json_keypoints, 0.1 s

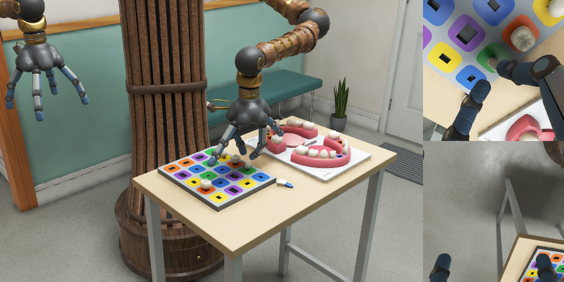R 557 -378 231, 0 0 -100, 0 100 0, 195, tips 0 -110 179, 109 0 179, 0 109 179, -109 0 179. L 697 214 81, 0 0 -100, -84 -54 0, 18, tips 0 19 179, 146 0 158, 0 -19 179, -146 0 157. Base. Camera 1859 -44 689, -89 11 -43, 13 99 -2
{"right": {"points": [557.1, -377.7, 351.1, 556.8, -485.3, 231.0, 556.8, -269.9, 231.1], "thumb": [0.0, -109.6, 178.9], "index": [109.4, 0.0, 179.0], "middle": [0.0, 109.4, 179.0], "ring": [-109.4, 0.0, 179.0]}, "left": {"points": [697.4, 213.4, 200.6, 681.2, 203.4, 80.6, 713.2, 224.1, 80.6], "thumb": [0.0, 19.0, 179.0], "index": [146.1, 0.0, 157.5], "middle": [-0.1, -18.8, 179.0], "ring": [-146.1, 0.0, 157.4]}, "base": [0.0, 0.0, 0.000]}

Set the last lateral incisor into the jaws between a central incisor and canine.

{"left": {"points": [696.9, 213.8, 195.8, 680.5, 203.7, 75.8, 712.9, 224.5, 75.8], "index": [145.6, 0.0, 157.4], "middle": [-0.1, -19.1, 179.2], "ring": [-146.5, 0.0, 157.6]}}
